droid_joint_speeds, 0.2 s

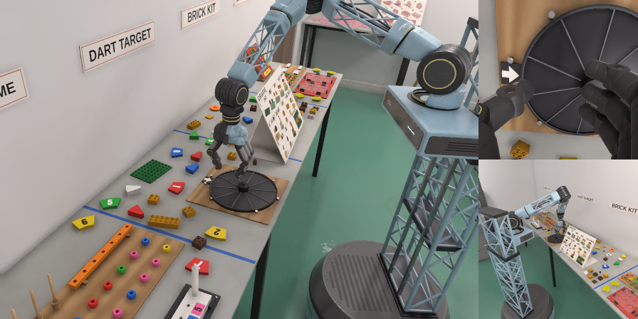R joints 36 68 54 103 -71 52 -113, 708 24 77, -3 1 -100, -97 25 3, 57, tips 0 -41 176, 30 39 178, 0 39 178, -30 39 178. Torso joints 633. Base. Camera 706 1174 826, -2 -85 -53, -100 -1 6

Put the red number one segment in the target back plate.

[-0.27, 0.25, 0.08, -0.73, 0.19, 0.26, -0.41, 0.63, 0.000, 0.000, 0.000, 0.000, 0.000, 0.000, 0.000, 0.000, 0.000, 0.000, 0.000, 0.000, -0.010, 0.000, 0.000, 0.00]
